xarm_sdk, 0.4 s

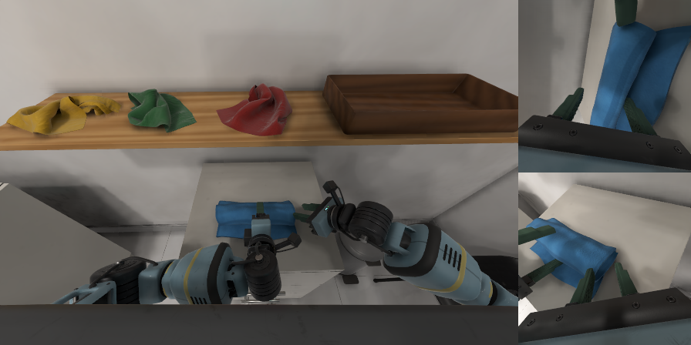R 459 -136 822, 51 50 -70, 69 -72 -1, 37. L 445 -3 813, 87 2 -49, -49 -2 -87, 73. Base. Head 0 49. Camera 186 0 1323, 66 0 -75, 0 -100 0
right.set_servo_cartesian([459.4, -136.2, 821.6, -179.1, -45.6, 43.2])
right.set_gripper_position(286)
left.set_servo_cartesian([445.0, -2.8, 812.9, -119.7, -0.3, -88.3])
left.set_gripper_position(565)
base.move(0.0, 0.0, 0.0)
head.move(0.1, 48.8)

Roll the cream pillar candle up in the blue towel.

right.set_servo_cartesian([459.5, -136.5, 821.6, -179.0, -45.6, 43.1])
left.set_servo_cartesian([439.3, -2.4, 814.5, -130.5, -0.6, -88.2])
left.set_gripper_position(643)
base.move(0.1, 0.1, 0.0)
head.move(0.1, 48.7)
